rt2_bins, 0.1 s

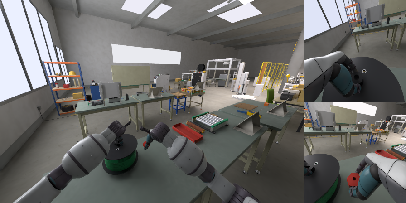R 719 -224 218, 23 34 -91, 82 -57 -1, 28, tips 21 24 153, 22 90 154, 9 56 78. L 835 -29 200, 19 -24 -95, -81 -59 -1, 37, tips 21 -29 153, 30 -89 155, 5 -83 153. Base. Camera 136 -34 738, 89 -35 -30, -36 -93 0

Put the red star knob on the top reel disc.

0 128 128 128 128 128 128 227 128 128 128 128 128 128 128 128 128 128 128 126 128 128 128 208 128 128 128 128 128 128 128 128 128 128 128 128
